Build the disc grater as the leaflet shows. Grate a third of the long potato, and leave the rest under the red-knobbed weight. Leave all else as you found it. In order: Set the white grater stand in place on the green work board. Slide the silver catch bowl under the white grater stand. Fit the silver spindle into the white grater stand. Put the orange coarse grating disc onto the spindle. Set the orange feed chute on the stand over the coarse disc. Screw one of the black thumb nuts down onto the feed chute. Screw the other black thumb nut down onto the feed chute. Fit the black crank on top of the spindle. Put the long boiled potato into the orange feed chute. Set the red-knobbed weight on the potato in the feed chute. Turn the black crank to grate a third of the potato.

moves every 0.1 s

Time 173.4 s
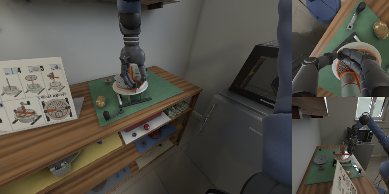C537 R484565357500600500413500549013t500481676i515514677m485520678e592467342

R498498499500539500500e500490491
R498498499500530500500t500517492i500492496m500484494e498478479
R499498499500517500500t500507498i500497499m500494498e499483483
Rt500499500i500501500m500501500
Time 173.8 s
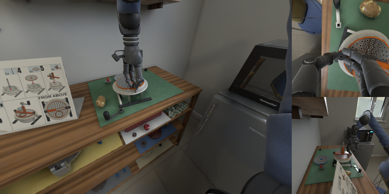C537 R483565357500600500444500583013t500481676i515514677m485520678e591461336

R500498499500501500500t500498500i500502500m500501500
Rt500497500i500503500m500502500
Rt500497500i500503500m500503500
hold
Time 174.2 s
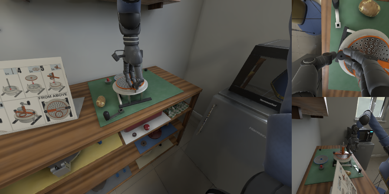C537 R483565357500600500444500583019t500478676i515517677m485523678e591461336

R499499499t500499500
R499499499500498500500t500499500i500504500
R499498499501489500500t500495500i500510500m500504500
R500498499501478500500
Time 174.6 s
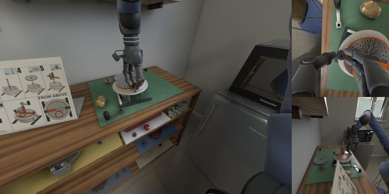C537 R483565357500600500438500579025t500475676i515522677m485525678e591460335

R500498499500467500500t500495500i500506501e501495494
R500498499500458500500
R500497499501455500500e500493493
R500498500501454500500
